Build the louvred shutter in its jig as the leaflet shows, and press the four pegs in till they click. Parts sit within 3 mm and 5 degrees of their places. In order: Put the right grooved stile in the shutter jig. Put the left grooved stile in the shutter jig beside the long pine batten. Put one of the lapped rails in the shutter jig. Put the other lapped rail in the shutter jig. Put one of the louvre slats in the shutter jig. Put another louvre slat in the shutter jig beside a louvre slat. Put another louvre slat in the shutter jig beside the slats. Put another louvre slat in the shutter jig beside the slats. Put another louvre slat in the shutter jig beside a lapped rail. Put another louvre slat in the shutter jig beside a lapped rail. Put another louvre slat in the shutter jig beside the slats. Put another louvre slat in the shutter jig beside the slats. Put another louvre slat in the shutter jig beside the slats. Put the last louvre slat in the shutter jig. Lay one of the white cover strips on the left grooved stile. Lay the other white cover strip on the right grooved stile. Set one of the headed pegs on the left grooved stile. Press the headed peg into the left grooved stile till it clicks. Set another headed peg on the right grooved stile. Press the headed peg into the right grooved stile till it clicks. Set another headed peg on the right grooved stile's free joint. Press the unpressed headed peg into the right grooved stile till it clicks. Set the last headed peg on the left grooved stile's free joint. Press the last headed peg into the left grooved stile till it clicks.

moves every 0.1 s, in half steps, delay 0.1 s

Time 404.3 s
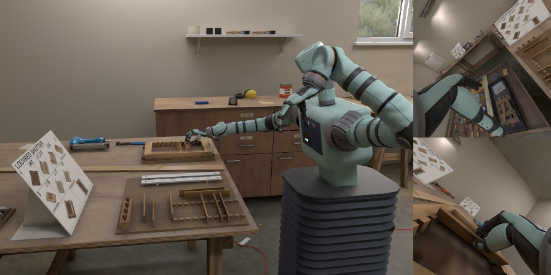C516 R475645719435575490424435502001t513532604i521544606m506547605e592615714 L561561486500600500589500546080t513510603i518411604m503410605e630558457

R485516498
R487514497
R493506498
hold
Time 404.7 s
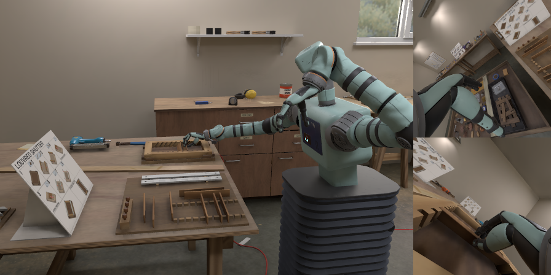C516 R471649719435575490424435502001t513532604i521544606m506547605e588619711 L561561486500600500589500546080t513510603i518411604m503410605e630558457

R504496499
hold
Rt502510497i498493497m499496498
Rt501503499i499498499m500499499
